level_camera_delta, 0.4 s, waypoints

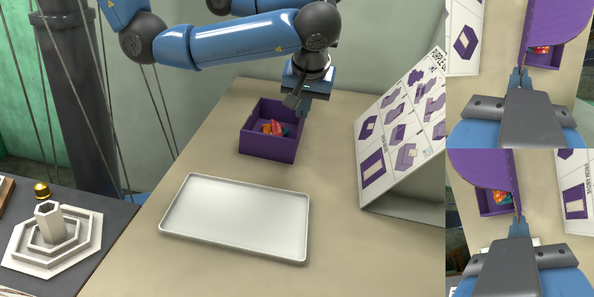R 186 310 656, 14 88 46, 95 1 -31, 2. L 280 312 936, -16 88 -44, -95 -1 31, 6. Base. Camera 483, 2 54 84, 100 -4 0

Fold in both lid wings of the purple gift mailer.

R493500504499520499499 L494500501500481499494 B500500500
